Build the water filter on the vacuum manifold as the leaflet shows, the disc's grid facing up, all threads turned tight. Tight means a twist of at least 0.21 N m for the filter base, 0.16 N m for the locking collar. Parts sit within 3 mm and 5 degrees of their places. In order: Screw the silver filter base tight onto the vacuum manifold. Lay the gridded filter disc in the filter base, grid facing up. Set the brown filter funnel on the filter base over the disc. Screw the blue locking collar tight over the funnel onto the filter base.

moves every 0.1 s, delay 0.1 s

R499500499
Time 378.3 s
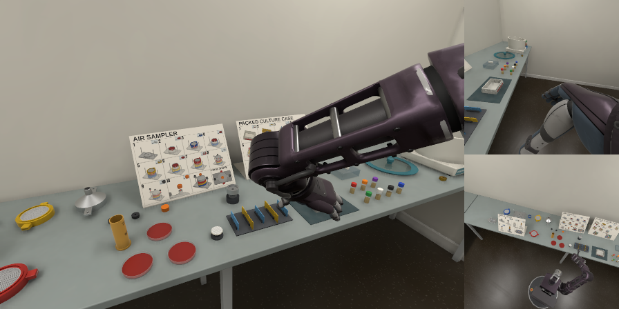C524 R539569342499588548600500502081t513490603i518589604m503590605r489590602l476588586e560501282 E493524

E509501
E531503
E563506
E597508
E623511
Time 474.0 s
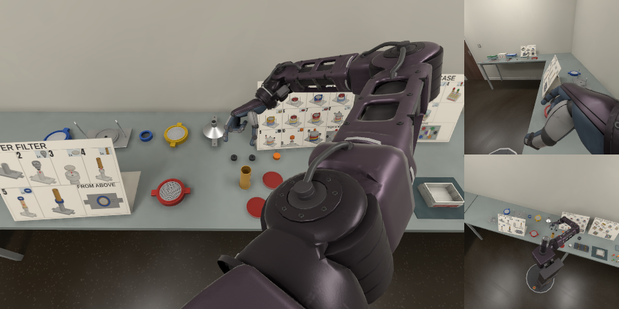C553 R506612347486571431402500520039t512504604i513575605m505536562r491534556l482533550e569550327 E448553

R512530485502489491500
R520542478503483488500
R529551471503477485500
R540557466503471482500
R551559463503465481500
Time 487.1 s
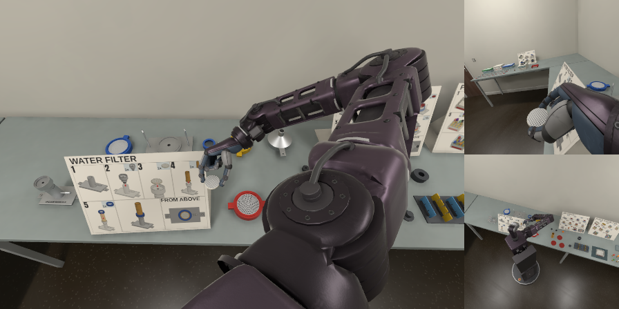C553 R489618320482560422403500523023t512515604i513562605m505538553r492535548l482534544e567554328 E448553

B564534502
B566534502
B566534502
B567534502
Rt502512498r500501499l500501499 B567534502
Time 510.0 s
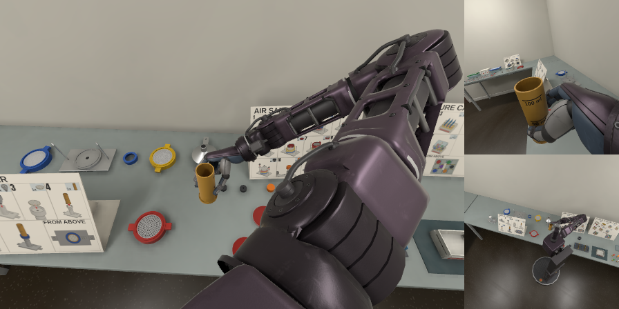C553 R486615314464559428411500545034t513515605i520561605m505562605r491535547l482535543e571546326 E448553

hold
hold
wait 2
R498500500
hold
hold
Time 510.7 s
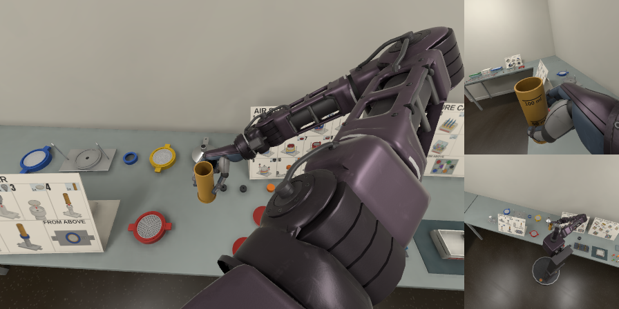C553 R486613314464559428410500545034t513515605i520561605m505562605r491535547l482535543e571545326 E448553

hold
B501501500
B504502500
R499500499 B507505499
B511508499
B516511499
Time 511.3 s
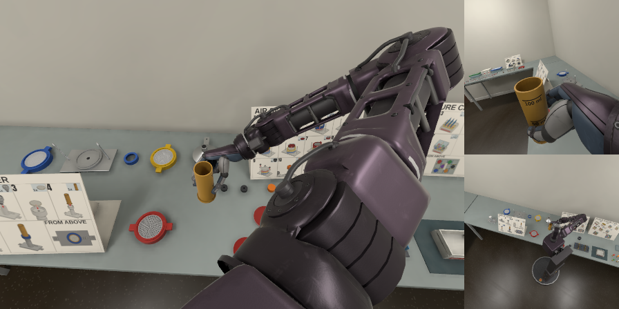C553 R485613314464559428410500545034t513515605i520561605m505562605r491535547l482535543e570546326 E448553

B520514498
B523516498
B526518498
B530521498
B534523497
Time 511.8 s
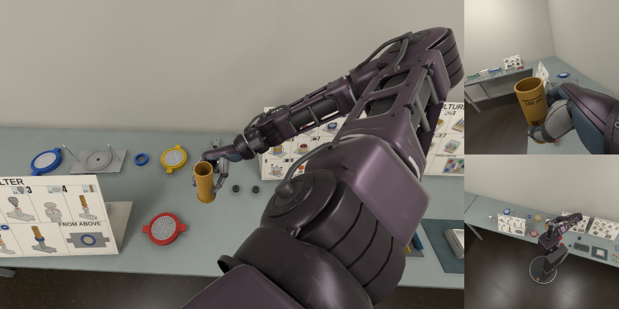C553 R485613314464559428410500545034t513515605i520561605m505562605r491535547l482535543e570545326 E448553

B537526497
B540528496
B543530496
B546531496
B548534496
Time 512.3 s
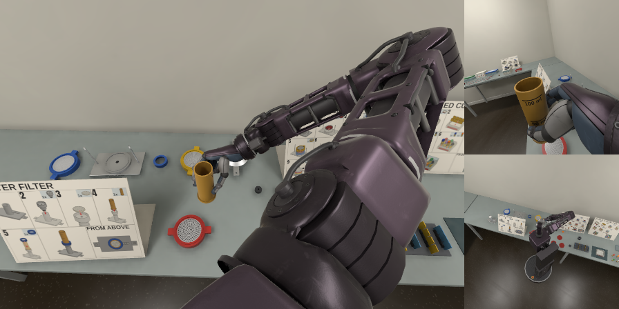C553 R485613314464559428410500545034t513515605i520561605m505562605r491535547l482535543e570545326 E448553

B550535496
B552536496
B556538496
B557540495
B558540495
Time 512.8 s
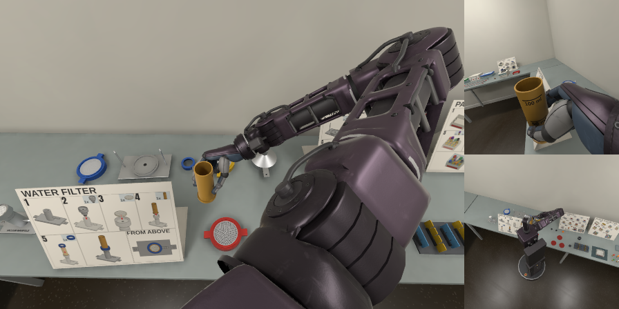C553 R485613314464559428410500545034t513515605i520561605m505562605r491535547l482535543e570545326 E448553

B559540495
B560541495
B560542495
B562543495
B562543494
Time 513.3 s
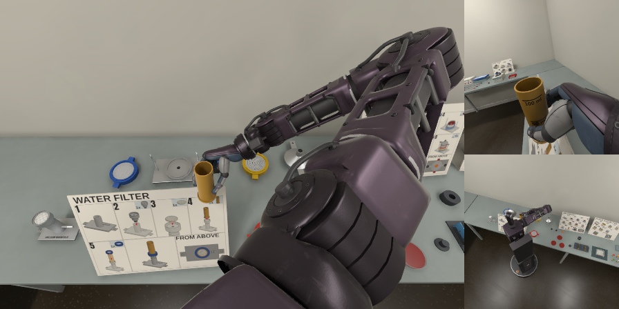C553 R486614314464559428410500545034t513515605i520561605m505562605r491535547l482535543e571545326 E448553

B561542495
B562543495
B561542495
B560541495
Rt500516496i500492498m499491497r500501500 B558540495
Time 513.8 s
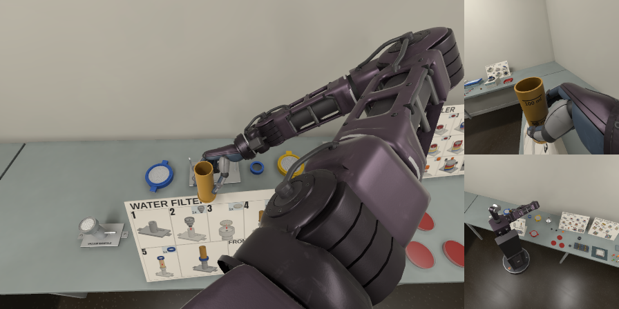C553 R486614314464559428410500545034t513515605i520561605m505562605r491535547l482535543e571545326 E448553

B557539495
B556539495
B554538495
B551536496
B550534496
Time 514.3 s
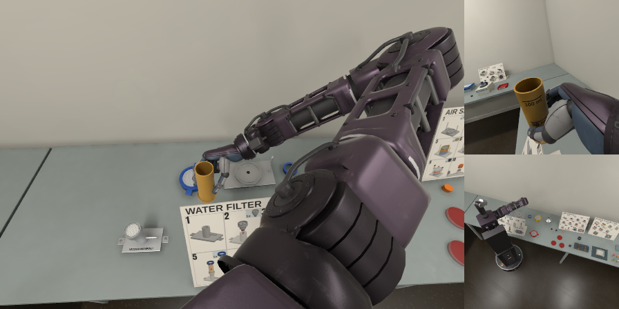C553 R486614314464559428410500545034t512514604i520560605m505561605r491536547l482535543e571545326 E448553

B548533496
B544530496
B541528497
B539527497
B535525497
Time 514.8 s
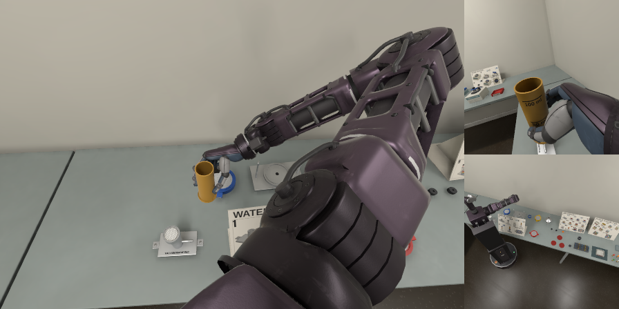C553 R486614314464559428410500545034t512514604i520560605m505561605r491536547l482535543e571545326 E448553

B532523497
B529520497
B525517498
B521515498
B517512499
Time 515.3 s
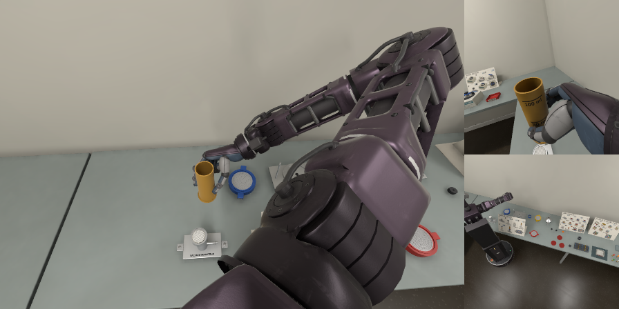C553 R486614314464559428410500545034t512514604i520560605m505561605r491536547l482535543e572545326 E448553

B514509499
B510507499
B506504499
hold
Rt502517497
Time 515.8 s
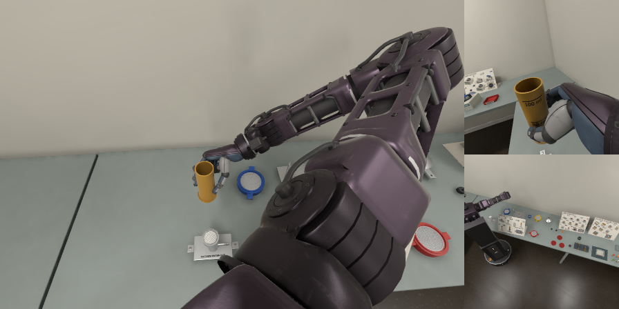C553 R486614314464559428410500545034t512514604i520560605m505561605r491536547l482535543e571545326 E448553

hold
hold
hold
hold
hold
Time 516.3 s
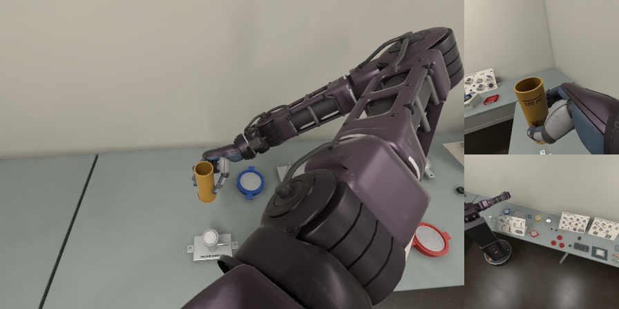C553 R486613314464559428411500545034t513514604i520560605m505561605r491536547l482535543e571545326 E448553

hold
hold
hold
hold
hold
R497508497
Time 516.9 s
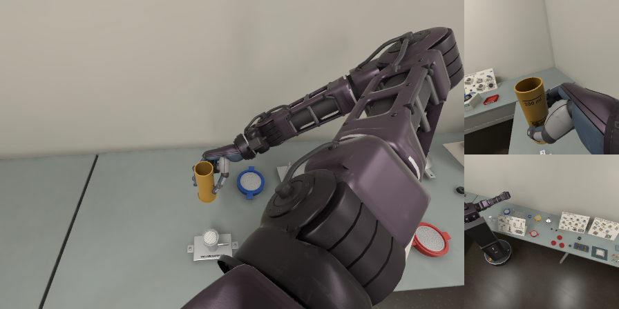C553 R486614314464559428410500545034t513514604i520560605m505561605r491536547l482535543e571545326 E448553

R494518495
R492528493501499499500
R490535491502499499500
R488541490502499499500
R488545489502498499500
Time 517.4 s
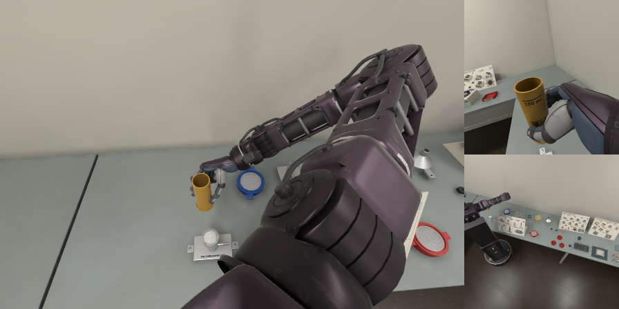C553 R483624311465560428410500544034t513514604i520560605m505561605r491536547l482535543e567554329 E448553

R488546489
R488543490502499499500
R490535491
R493528492
R495520494501500499500
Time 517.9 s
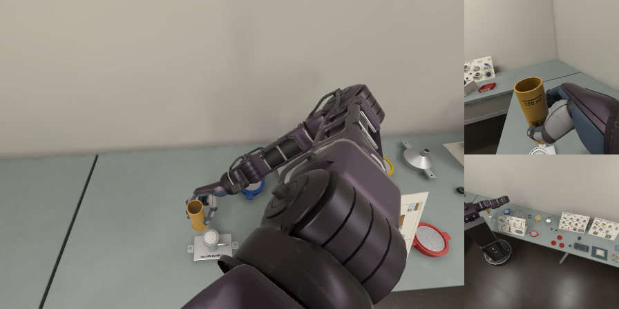C553 R477647306467562429409500541034t513514604i520560605m505561605r491536547l482535543e558574330 E448553

R496513496
R497507498
hold
hold
hold
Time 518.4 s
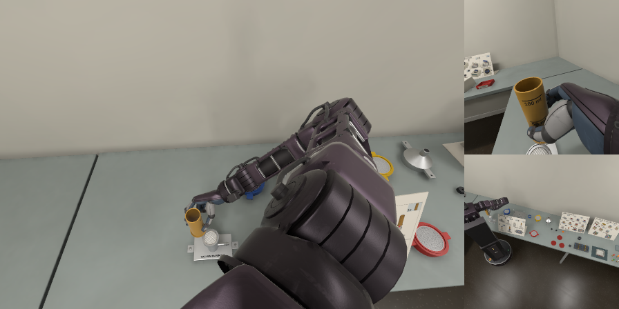C553 R476653305468563429409500541034t513514604i520560605m505561605r491536547l482535543e556579329 E448553

hold
hold
hold
R500500499
hold
hold
R500499500
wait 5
R505503496498499494500
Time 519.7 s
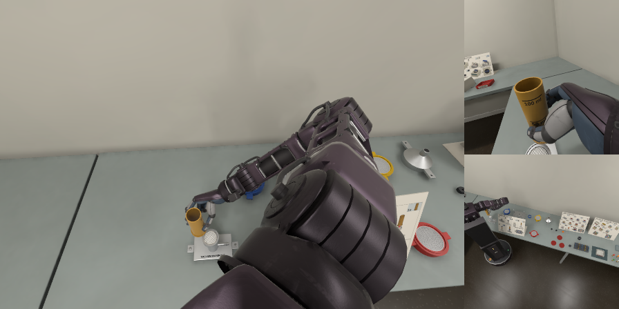C553 R476653305468563429409500541034t513514604i520560605m505561605r491536547l482535543e556579329 E448553

R511505493495499488500
R514507492493500485500
R514508493493500485500
R509508496496500489500
R502507498498500495500
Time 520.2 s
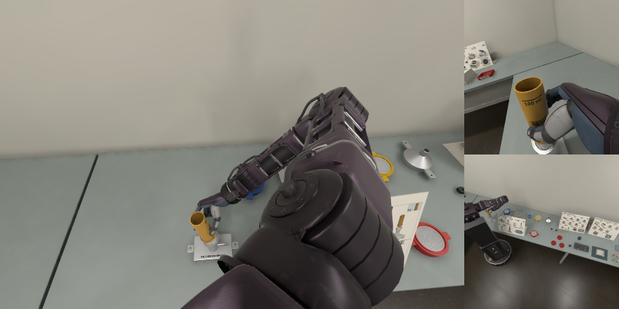C553 R482656302480561423411521540034t513514604i520560605m505561605r491536547l482535543e553575333 E448553

R498506500
R496504500
R496503500501500501500
R497501500502500503500t500517497m501492497
R501501498504500509500
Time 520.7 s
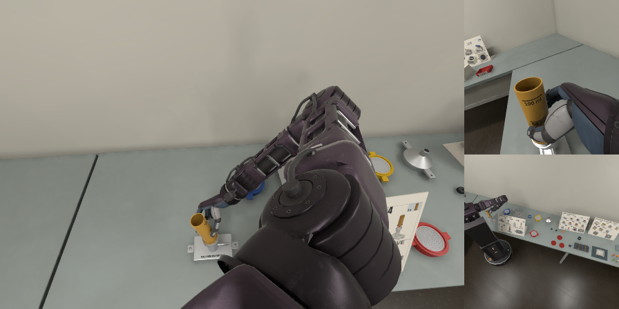C553 R482659302483561422412525540034t513514604i520560605m505561605r491536547l482535543e551576333 E448553

R504502497506500513500
R505502498507500513500
R504502498506500512500
R503502498503500508500
R503501498502500504500
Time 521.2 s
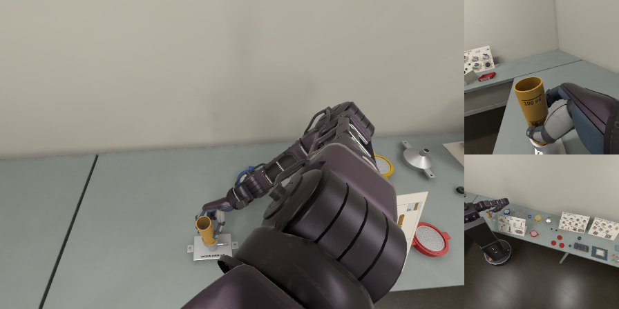C553 R483660302471563428409504541034t514513604i520560605m506560604r491536547l482535543e558581327 E448553

R501501498501500502500
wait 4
Rt500509499i499497499m500496499
Rt499500500i500499500m500499500
Rt500498500i500502500m500502500
Rt500496500i500504500m500504500
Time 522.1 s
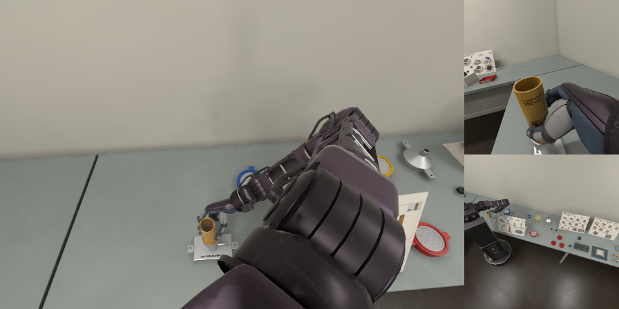C553 R484660301468563429409500541036t513512605i520561605m506561605r491536547l482535543e560582326 E448553

Rt500491500i500512500m500512500r500500501l500500501
Rt500481499i500520500m500521500r500497503l501498504
Rt499485500i499516501r500498505l500499503
Ri499511500m499511500r500499503l501498504
Rr500500502l500500503
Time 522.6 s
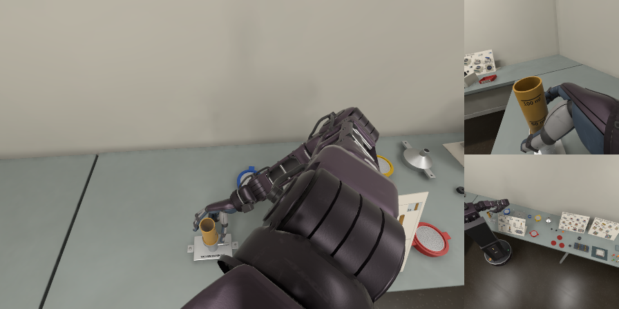C553 R484660301468563429409500541075t513494604i520581606m506582605r491534551l482534546e560582326 E448553

Ri500502500r500500502
R501496503l500500501
R504489510r500500502l500500501
R508482519500501500500r500500502
R511477527
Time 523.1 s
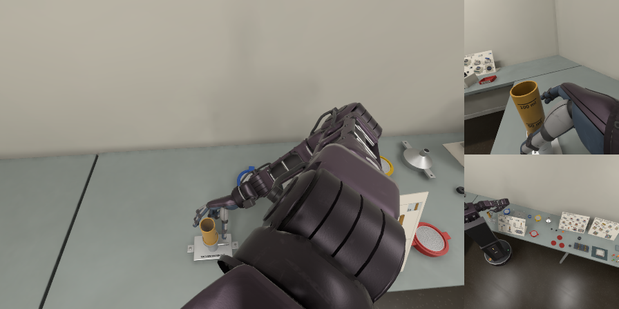C553 R486657304468563429409500541078t512494605i520584606m505584605r492534554l482534549e560580326 E448553

R514478535501503499500r500500502
R516484543502507499500r500500501
R518488548502509499500
R518490550503510498500
R518491551503510498500
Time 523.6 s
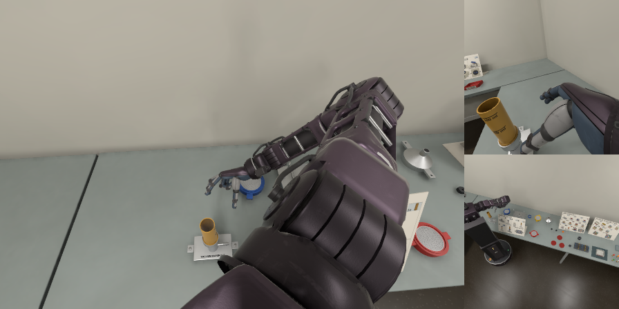C553 R494649326462565434413500550078t512494605i520584606m505584605r492534555l482534549e564567329 E448553

R518491550503510498500
R518491550503509498500
R518491551503510498500
R518492550502510498500
R517492548502510498500
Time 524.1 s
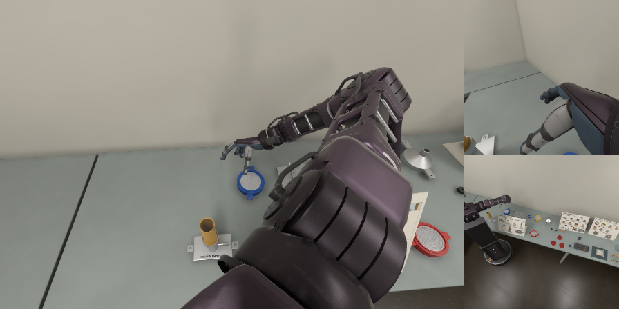C553 R504644353454570445424500565078t512494605i520584606m505584605r492534555l482534549e565563329 E448553

R516492544502509498500
R513493537503507499500
R510494528502505499500
R506496518501504499500
R503498510
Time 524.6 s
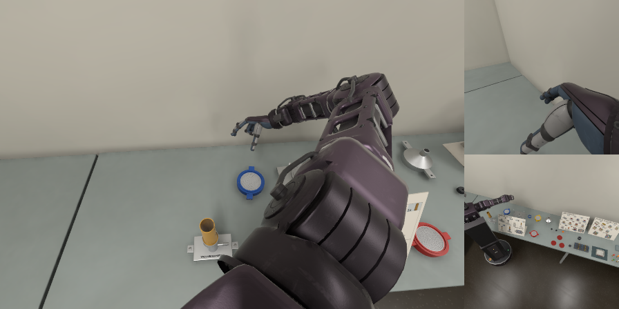C553 R511641374449572454433500574078t512494605i520584606m505584605r492534555l482534549e562566330 E448553

hold
hold
hold
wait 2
B497497500
B491491500
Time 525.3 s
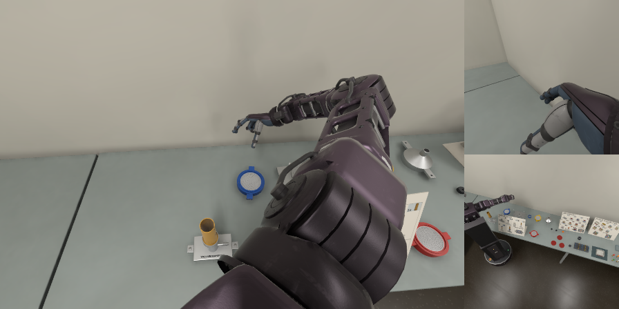C553 R512641376449573455434500575078t512494605i520584606m505584605r492534555l482534549e561567330 E448553

B485485500
B480479500
B474473500
B468468500
B464464500
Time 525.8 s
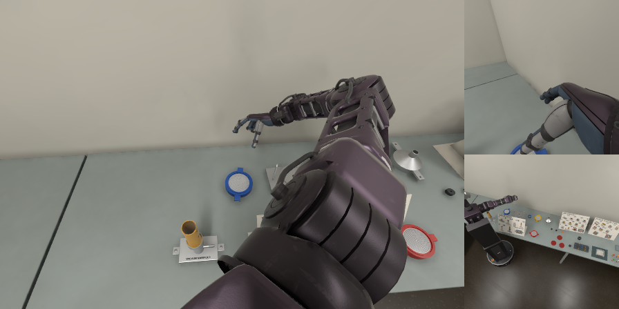C553 R513641376449573455434500575078t512494605i520584606m505584605r492534555l482534549e560567330 E448553

B461461500
B457456500
B455454500
R501499499 B453452500
B452451500
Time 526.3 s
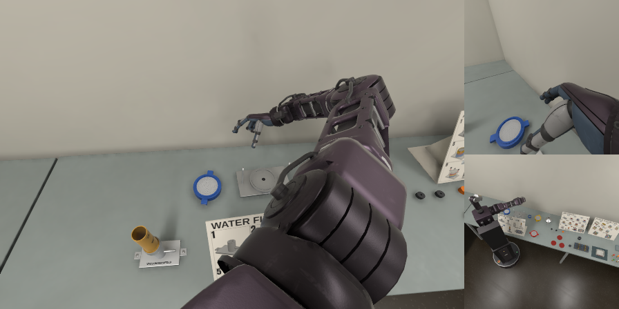C553 R512641376449573455434500575078t512494605i520584606m505584605r492534555l482534549e558567330 E448553

B452451500
B452451500
B452451500
B454453500
B457456500
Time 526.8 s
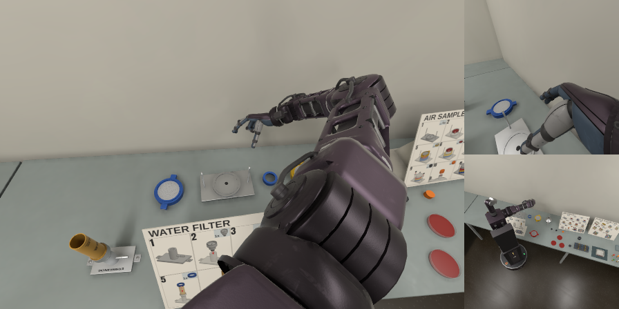C553 R512641376449573455434500575078t512494605i520584606m505584605r492534555l482534549e558567330 E448553

B461460500
B464464500
B468468500
B473473500
B480479500
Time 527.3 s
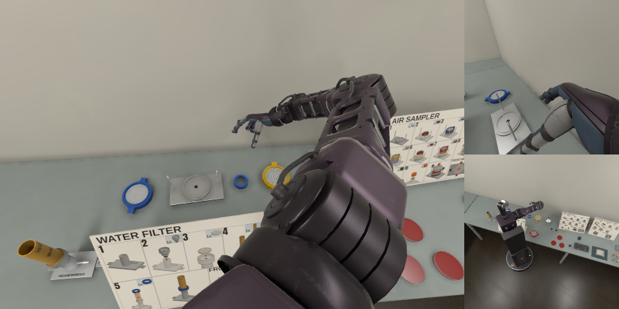C553 R511641375449573455434500575078t512494605i520584606m505584605r492534555l482534549e559567330 E448553

B485485500
B491491500
hold
hold
hold
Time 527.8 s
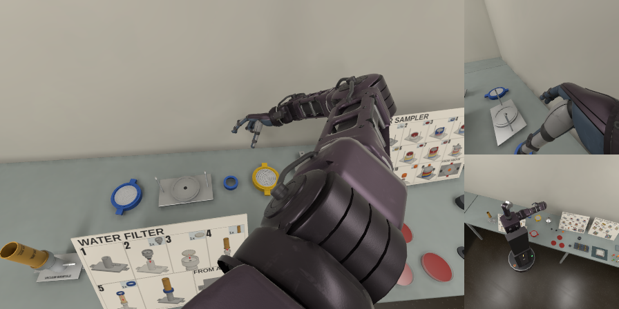C553 R511641375449573455434500575078t512494605i520584606m505584605r492534555l482534549e561567330 E448553

hold
hold
hold
hold
hold
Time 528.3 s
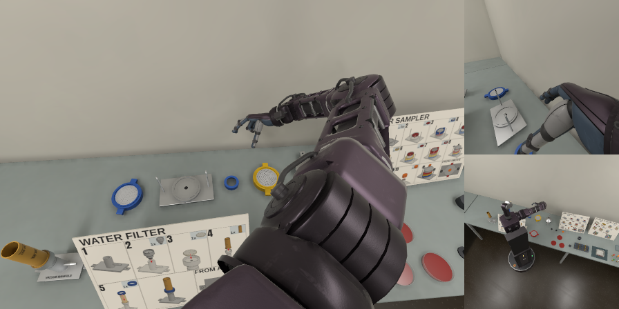C553 R512641376449573455434500575078t512494605i520584606m505584605r492534555l482534549e561567330 E448553

hold
R499501499
R500506499e499509500
R499513499e499515500
R499519499e499521500
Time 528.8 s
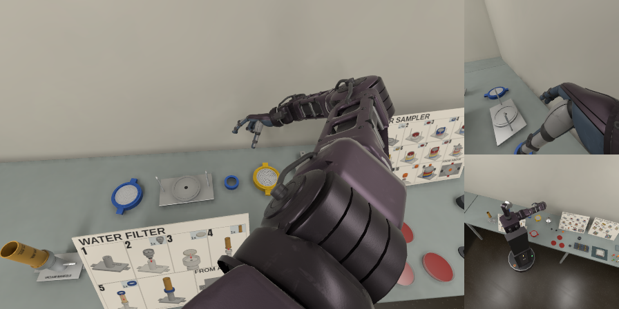C553 R512641376449573455434500575078t512494605i520584606m505584605r492534555l482534549e561567330 E448553

R499523499e498525500
R499525498e498526500
R499523499e498525500
R499521499e498524500
R500517499e499519500
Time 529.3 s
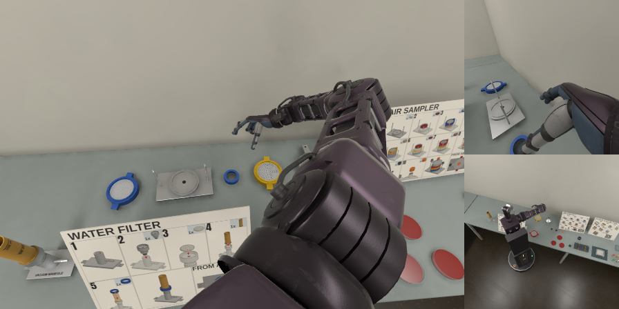C553 R512643376449573455434500575078t512494605i520584606m505584605r492534555l482534549e561568330 E448553

R500516499e500518500
R499517499e500520500
R499519499e499521500
R499518499e499520500
R499518499e499520500
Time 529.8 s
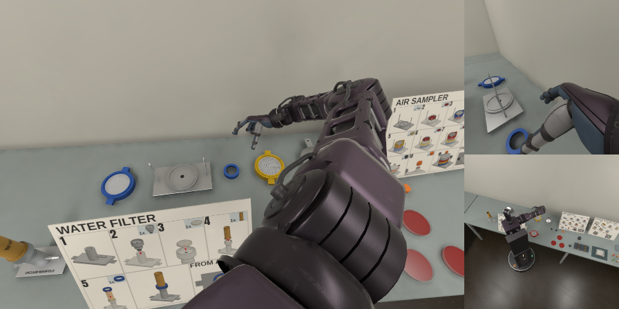C553 R512643376449573455434500575078t512494605i520584606m505584605r492534555l482534549e561568330 E448553

R500518499e499520500
R499518499e499521500
R499517499e500519500
R499518499e500519500
R499515499e502518500
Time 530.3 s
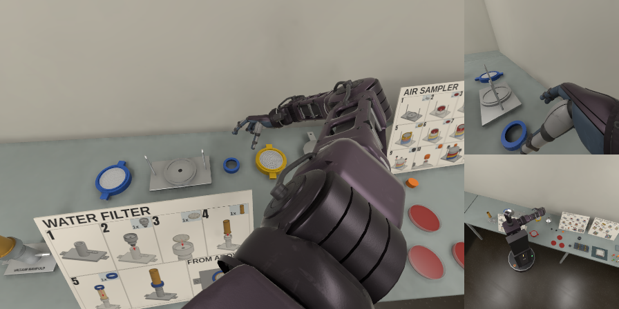C553 R512642376449573455434500575078t512494605i520584606m505584605r492534555l482534549e561567330 E448553

R499510499e501512500
R500503499e500505500
hold
hold
hold
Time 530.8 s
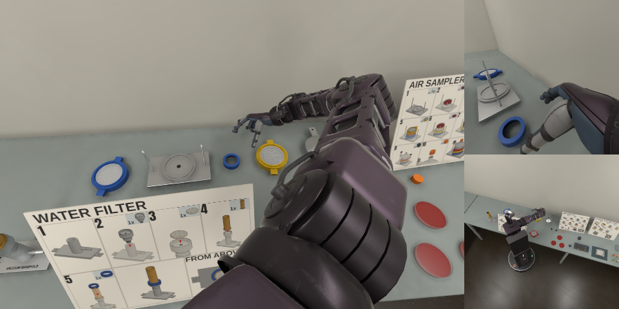C553 R512640376449573455434500575078t512494605i520584606m505584605r492534555l482534549e561567330 E448553

hold
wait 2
R495506492
R490514485
R485520480
R482524478500501500500
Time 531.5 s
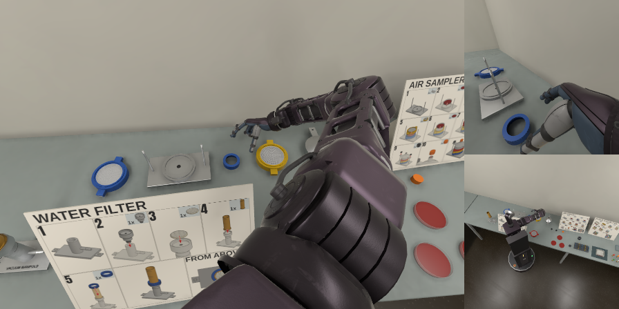C553 R510643373449573455434500575078t512494605i520584606m505584605r492534555l482534549e562567330 E448553

R482524480
R484522483
R488516488
R491510492
R496505496
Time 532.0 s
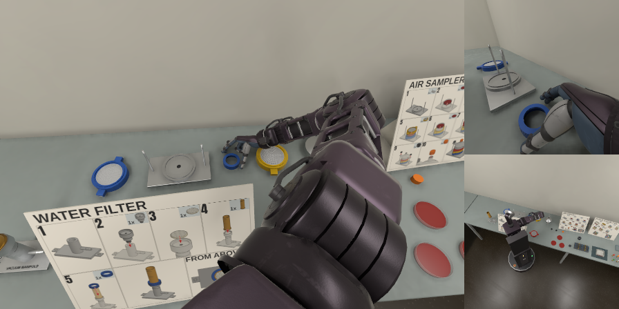C553 R502655364448573455434500575078t512494605i520584606m505584605r492534555l482534549e560574329 E448553

R498502498
hold
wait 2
Rt500504500i500496500m500494500l501499501
hold
Rt500504500
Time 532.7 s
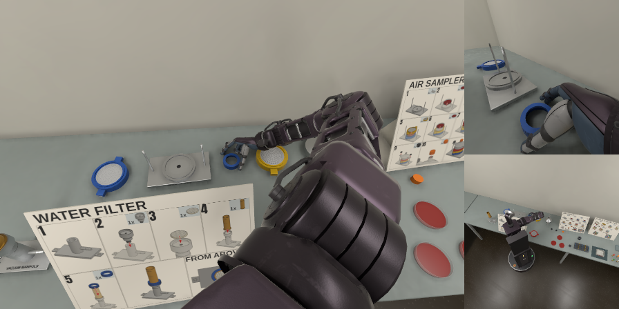C553 R501656363448573455434500575073t512496605i520581606m506582605r492534555l482533550e559575329 E448553

Rt500504500i500497500m499494501
Rt500504500i500497500
Rt500504500i500497500m499495500
R500500499500500499500t500503500i500497500m500495500
Rt500503500i500497500m500495500
Rt500503500i500497500m500495500
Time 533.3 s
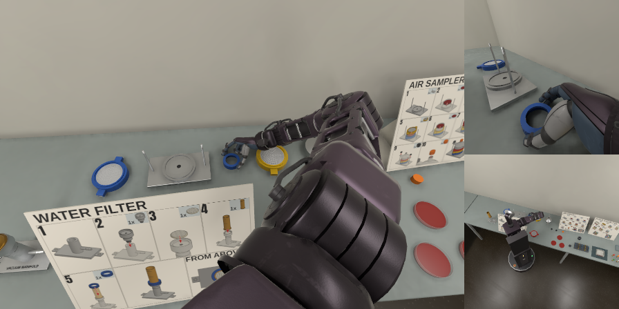C553 R501656363448573455434500575061t512503605i520576606m506575605r492534555l482533550e560575329 E448553

Rt500503500i500497500m499495500
Rt500499500i500497500m499500500
Ri500497500
Ri500497500
Rt500499500i500497500
Rt500503500i500499500m499498500
Rt501511500i500497500m499494499r500500498l500500499
Rt501518499i500494499m499491498l500500498
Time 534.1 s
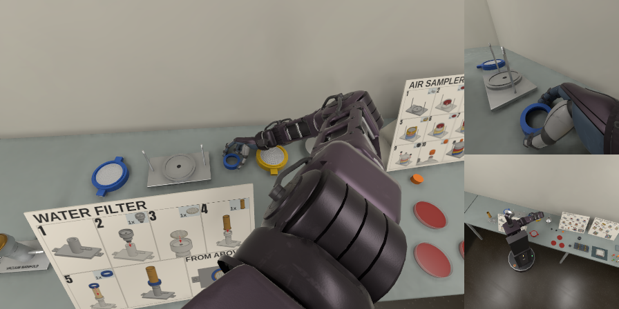C553 R501656363449573455434500575057t512502605i520571606m506573605r492534555l482533550e560575329 E448553

Rt501518499i499492499r500500497l501500498
Rt501519499i499490499m500490499l501500498
Ri499489499r500500498l501500498
Rm500490499r500500498l500500498
Rr500500498l500500498
hold
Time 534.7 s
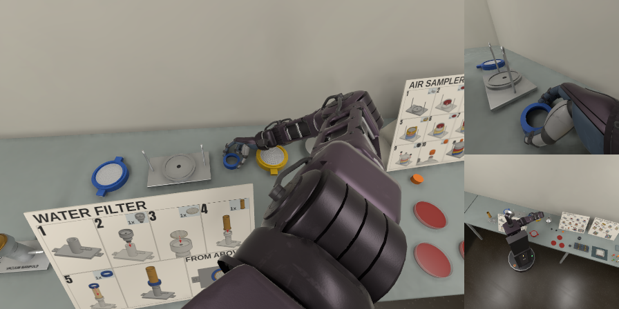C553 R501656363449573455434500575053t513505605i520570605m506571605r492533551l482533546e560575329 E448553

R499498499r500500498l500500498
R499494499e500495500
R499487499e499489500
R500480499t500519498r500501498l500501499e499482500
R500475498e501477500
R499473499e502476500
